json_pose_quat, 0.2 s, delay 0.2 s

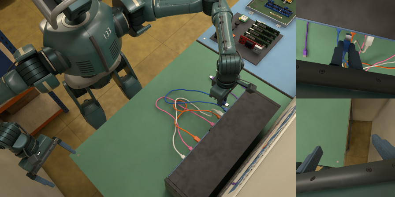R 372 -328 1031, 47 22 -85, 44 -90 0, 110. L 523 274 995, 10 1 -100, 14 -99 1, 13. Base. Camera 737 -155 1807, -43 23 -87, 60 79 -9
{"right": {"position": [0.372, -0.328, 1.031], "rotation": [0.059, -0.938, -0.215, -0.264], "gripper": 0.110}, "left": {"position": [0.523, 0.274, 0.995], "rotation": [0.001, -0.996, -0.073, -0.050], "gripper": 0.013}, "base": [0.000, 0.000, 0.000]}

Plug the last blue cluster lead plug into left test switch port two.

{"right": {"position": [0.372, -0.328, 1.032]}, "left": {"position": [0.530, 0.274, 0.995], "rotation": [0.001, -0.996, -0.074, -0.050], "gripper": 0.000}}
